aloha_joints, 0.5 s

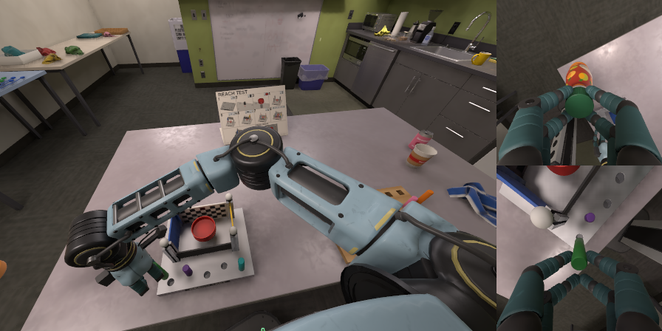R joints 90 -11 -104 82 -88 77 69, 350 141 912, 0 -1 -100, -91 -41 1, 14, tips 19 -15 130, 19 16 130, -19 7 128, -19 -5 127. L joints 111 65 -90 72 -88 110 -35, 491 471 1146, 0 0 -100, 74 -67 0, 16, tips 19 16 130, 19 -16 130, -19 -13 130, -19 12 130. Torso joints 723. Base. Camera 128 -31 1426, 64 -31 -70, -43 -90 0
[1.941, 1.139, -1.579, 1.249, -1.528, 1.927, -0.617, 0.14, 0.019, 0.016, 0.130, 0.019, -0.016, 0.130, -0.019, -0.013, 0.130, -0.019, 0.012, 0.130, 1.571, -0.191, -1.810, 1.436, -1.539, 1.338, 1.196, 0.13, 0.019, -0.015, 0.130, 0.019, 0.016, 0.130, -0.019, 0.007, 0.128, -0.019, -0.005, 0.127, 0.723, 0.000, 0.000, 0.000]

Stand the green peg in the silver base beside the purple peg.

[1.944, 1.138, -1.578, 1.249, -1.528, 1.930, -0.616, 0.00, 0.017, -0.009, 0.117, 0.026, 0.020, 0.105, -0.011, 0.015, 0.113, -0.011, -0.017, 0.113, 1.494, -0.217, -1.886, 1.388, -1.597, 1.260, 1.192, 0.00, 0.019, -0.005, 0.127, 0.019, 0.001, 0.125, -0.019, 0.002, 0.125, -0.019, 0.000, 0.125, 0.723, 0.000, 0.000, 0.000]
